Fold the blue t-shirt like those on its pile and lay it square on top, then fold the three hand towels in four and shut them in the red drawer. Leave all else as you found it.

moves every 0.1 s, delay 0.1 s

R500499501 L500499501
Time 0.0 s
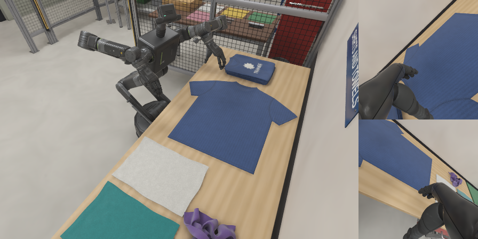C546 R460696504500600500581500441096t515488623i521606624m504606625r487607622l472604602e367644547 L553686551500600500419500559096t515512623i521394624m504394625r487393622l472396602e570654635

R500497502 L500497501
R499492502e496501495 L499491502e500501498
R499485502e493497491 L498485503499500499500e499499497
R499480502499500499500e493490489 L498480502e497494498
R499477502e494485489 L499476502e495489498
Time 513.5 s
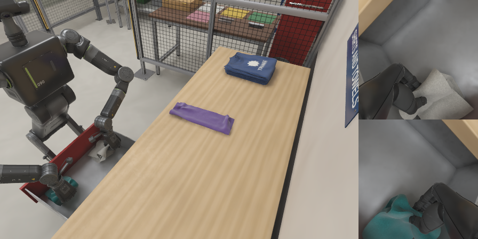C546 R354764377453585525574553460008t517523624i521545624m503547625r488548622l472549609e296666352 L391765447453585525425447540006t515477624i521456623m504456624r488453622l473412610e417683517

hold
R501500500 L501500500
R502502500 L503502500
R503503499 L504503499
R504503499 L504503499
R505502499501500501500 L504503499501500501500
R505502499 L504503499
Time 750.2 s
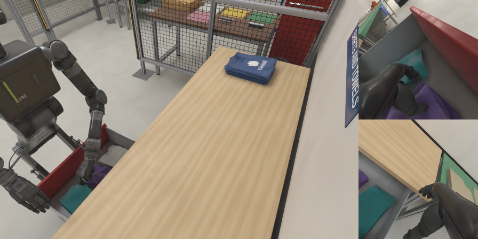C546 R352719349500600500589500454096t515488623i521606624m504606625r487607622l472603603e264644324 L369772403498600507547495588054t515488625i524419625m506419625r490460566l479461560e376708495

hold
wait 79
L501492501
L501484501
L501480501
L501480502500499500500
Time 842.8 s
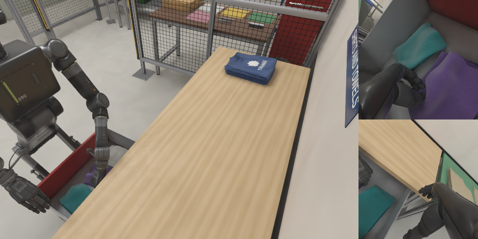C546 R352719349500600500589500454096t515488623i521606624m504606625r487607622l472603603e264644324 L393775394519598512553480582005t515464625i524446626m506442626r490460566l478461559e384701479

L501499502t500493499m500506499
Lt500492499m500506499
Lt500493499m500507499
Lt501495499i499501500m500502499
Lt502478492i497507497m498510494r500500499l501500499
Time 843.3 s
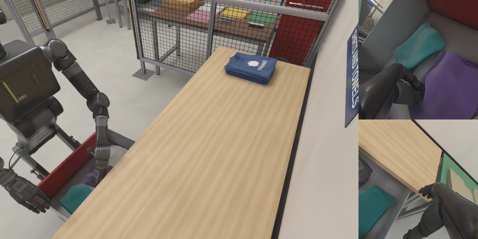C546 R352719349500600500589500454096t515488623i521606624m504606625r487607622l472603603e264644324 L394775395518598512553480582000t515462626i524454624m507447627r490460566l478461559e384701479

Lt504462481i494514493m497518489r500500497l501500497
Lt507454472i492519489m497524485
Li493518490r500500497
Li492517490r500500497l500500498
Lt507466477m498520487l501500498
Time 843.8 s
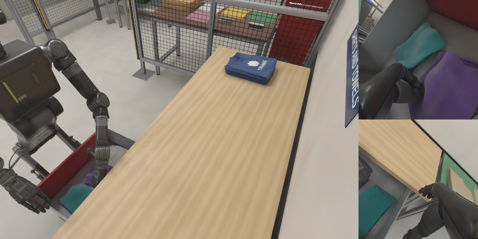C546 R352719349500600500589500454096t515488623i521606624m504606625r487607622l472603603e264644324 L394775395519598512553480582000t514450622i523456623m506451625r490460563l479461557e384701479

Lr500500497l501499498
Lr500500497l500499498
Ll500500498
Lr500499497l500500498
Ll500499498
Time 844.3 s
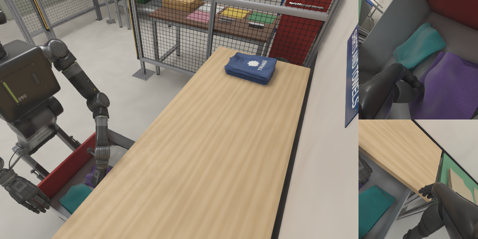C546 R352719349500600500589500454096t515488623i521606624m504606625r487607622l472603603e264644324 L394775395519598512553480582000t514450622i523456623m505451625r490460559l479460553e384701479

hold
Lr499499499
Ll500499499
Lr499498499
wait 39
L499493500t506468479i493515492m499518488
L499486500t503486491i498502498m500504495r500501502l500501501
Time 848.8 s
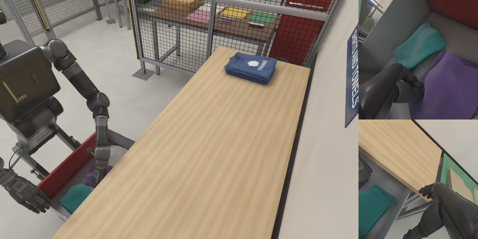C546 R352719349500600500589500454096t515488623i521606624m504606625r487607622l472603603e264644324 L394775395519598512553480582000t514450622i523456623m505451625r490457556l478458551e384701479

L499483500500500499500t501516502i501482503m501483500r500502506l501502505
L498483500t501532503i501470503m501477501l501503507
L496485500500500501500t501533504i501470502m501475501r500501508l501502507
L495486502499499502500t501526502i500479500
L493487504498498503500i499491499r500501503
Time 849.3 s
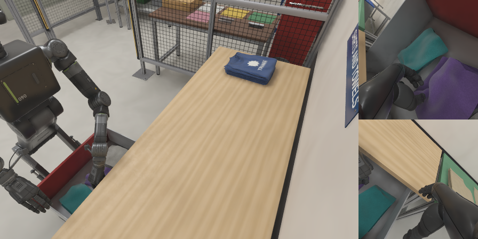C546 R352719349500600500589500454096t515488623i521606624m504606625r487607622l472603603e264644324 L393767394519597512553480582029t515474625i525430627m506429626r490459563l479461557e386701481

L489488506498498504500r500500501l500500501
L485489508497498504500
L483490510497498504500
L482492510497497505500
L483495510497497505500
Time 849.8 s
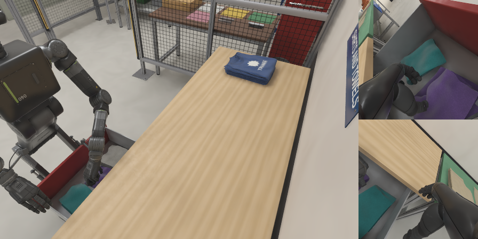C546 R352719349500600500589500454096t515488623i521606624m504606625r487607622l472603603e264644324 L386761398512599508551487585049t515485624i524421626m507422625r490460566l478461560e385703489

L484498510497498504500
L486501509497499504500
L486503509497499504500
L487503508497498504500
L488504508498498503500
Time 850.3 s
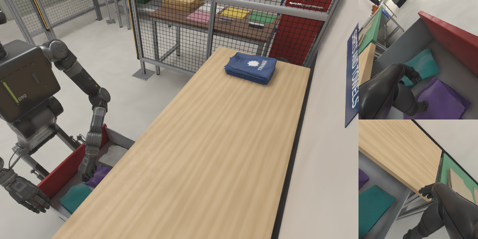C546 R352719349500600500589500454096t515488623i521606624m504606625r487607622l472603603e264644324 L377761402505600503549495587049t515485624i524421626m507422625r490460566l478461560e380706497

L489505507498499503500
L493503504
hold
hold
hold
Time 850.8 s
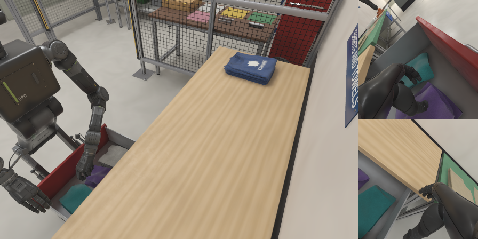C546 R351719349500600500589500454096t515488623i521606624m504606625r487607622l472603603e264644324 L372763405500600500547500588049t515485624i524421626m507422625r490460566l478461560e377708501

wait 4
Lt500503501i499496501m499504498
Lt500511501i497487501m498520488
Lt500520500i495479500m499533468
Lt500522498i494479497m500528459
Lt500517498i494486497m501515467
Lm501501483
